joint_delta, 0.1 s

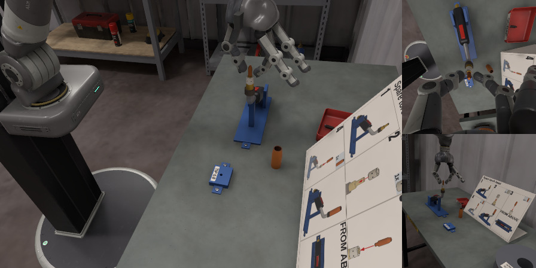R joints 13 29 24 77 -38 91 6, 664 26 239, 0 0 -100, 92 -38 0, 19, tips 0 -22 175, 30 124 158, 0 20 178, -30 121 161. Torso joints 663. Camera 708 -630 629, -21 71 -68, 98 19 -9

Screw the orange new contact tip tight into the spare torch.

R529507545499475505268500t500500500i500500500m500499500r500505496
